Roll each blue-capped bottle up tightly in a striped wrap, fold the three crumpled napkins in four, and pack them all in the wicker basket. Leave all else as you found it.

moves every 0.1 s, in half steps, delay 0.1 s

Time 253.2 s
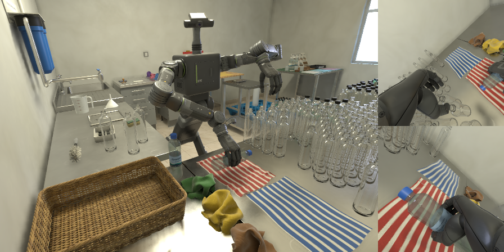C522 R547636465502600496552496415045t515513624i521573626m504572626r487574621l473574609e464552478 L594558500500600499463501593046t515483624i521423625m504423625r487423622l472421609e632518585

hold
hold
hold
hold
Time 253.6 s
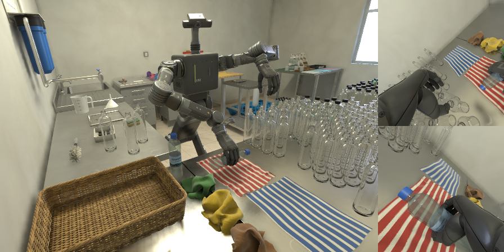C522 R547638466501600497552497415045t515513624i521573626m504572626r487574621l473575609e463552483 L594560500500600500462499593046t515483624i521423625m504423625r487423622l472421609e630519589

R495486513 L493490516
hold
R499492504
hold
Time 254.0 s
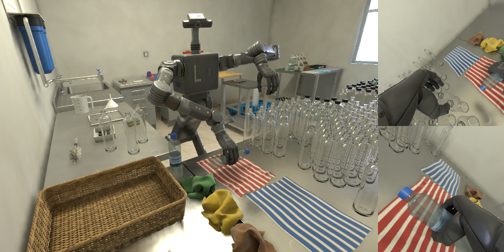C522 R546636467502600497552496415045t515513624i521573626m504572626r487574621l473575609e462552483 L593559502500600500462500593046t515483624i521423625m504423625r487423622l472421609e630519590

Rt500532493m501487495r501496499
hold
hold
R499498504
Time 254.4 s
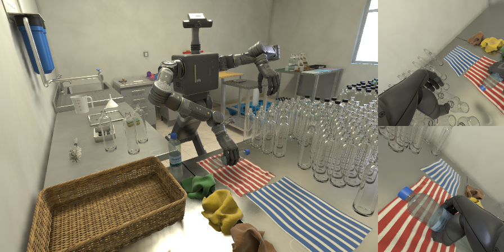C522 R547637466502600497552497415045t515513624i521573626m504572626r488574621l473575609e463552483 L594560501500600500462500593046t515483624i521423625m504423625r487423622l472421609e630519589

R501504504
R501512504
R503516504
R503518504
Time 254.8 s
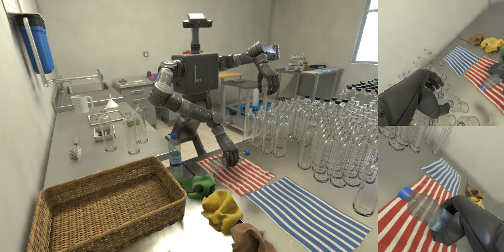C522 R546640467501600497552497415045t515513624i521573626m504572626r488574621l473575609e463553483 L594559501500600500462500593046t515483624i521423625m504423625r487423622l472421609e630519589

R503516504
R501512504
R501514504t500525496i499487498m500490497r500497500
Rt500508499i500496499m500497499r500499500l500499500
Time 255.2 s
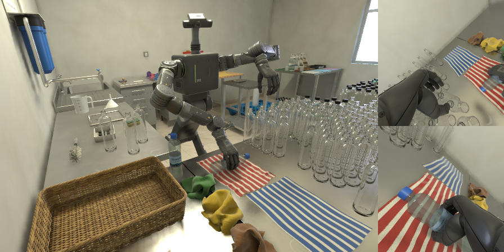C522 R547644467502600497552497415045t515513624i521573626m504572626r488574621l473575609e465556484 L594559501500600500462500593046t515483624i521423625m504423625r487423622l472421609e630519589

Rt500499500i500501500m500501500r500501500l500501500
Rt500499500i500501500m500501500r500502500l500502500
Rt500499500i500502500m500502500r500502500l500503500
Rt500499500i500502500m500502500r500502500
Rt500497500i500504500m500504500r500504500l500504500
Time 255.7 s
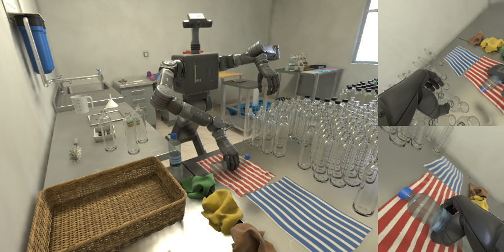C522 R547645467502600497552496415050t515510624i521576626m504574626r488576622l473576609e465557484 L594559501500600500462500593046t515483624i521423625m504423625r487423622l472421609e630519589

Rt500493500i500510500m500511500r500509500l500509500
Rt500496500i500508500r500509500l500507500
Rt500501500l500504500
Rt500501500i500503499m500504499r500504500l499505499
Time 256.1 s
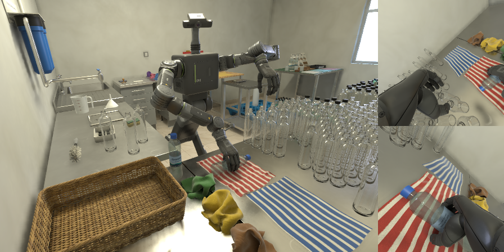C522 R547645467501600497552496415064t515505624i521584626m504584626r488584622l473585609e465557484 L594559501500600500462500593046t515483624i521423625m504423625r487423622l472421609e630519589

Rt500495500i500508499m500508499r500508500l500506499
Rt500491500i500510500m500510500r500510500l500507498
Rl500506498
Rl500505498
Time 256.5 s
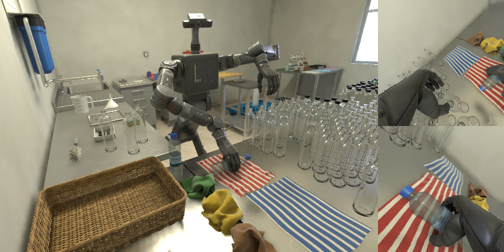C522 R547645467501600497552497415076t515501624i521593625m504593625r488593622l473592608e465557484 L594559501500600500462500593046t515483624i521423625m504423625r487423622l472421609e630519589

hold
hold
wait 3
R500500502
hold
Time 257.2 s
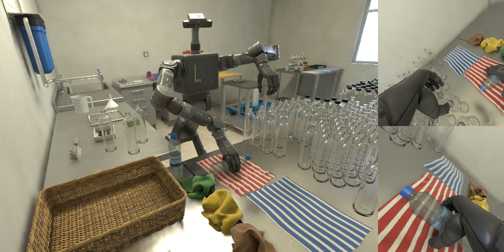C522 R547645467501600497552497415084t515497624i521596626m504596626r488596622l473597606e465557484 L594559501500600500462500593046t515483624i521423625m504423625r487423622l472421609e630519589

R500500502
hold
hold
R500480502
R500462502e493476493
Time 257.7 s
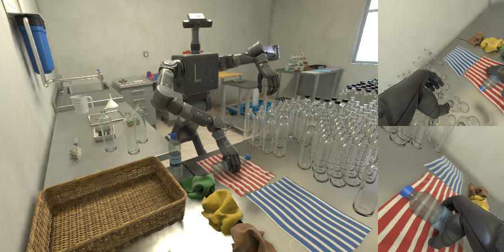C522 R547645467501600497552497415084t515497624i521596626m504596626r488596622l473597606e465557484 L594559501500600500462500593046t515483624i521423625m504423625r487423622l472421609e630519589

R500446500e490466492
R496440501t500502500i500498500m500498500r500498500l500498501e486464493
R493438504502500498500t500505501i500499500m500499500e478464494
R483442507t500511501i500496501m500498500r500495500l500496502
